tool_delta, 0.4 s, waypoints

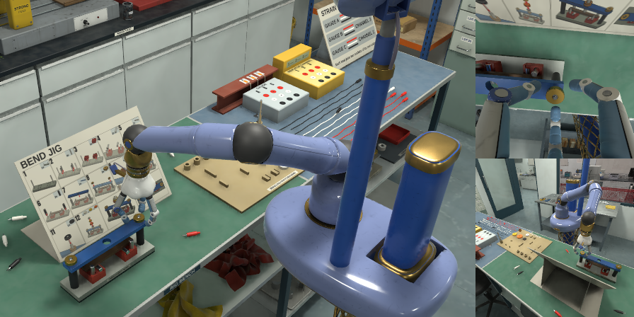R -213 1098 1258, -3 100 -2, 92 4 40, 52, tips 0 -33 146, 31 17 146, -28 18 146. Base. Camera 1218, 3 58 82, 100 -5 0

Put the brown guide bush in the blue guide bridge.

R500500485500500500501t500499500i499500500m499499500 B500500500
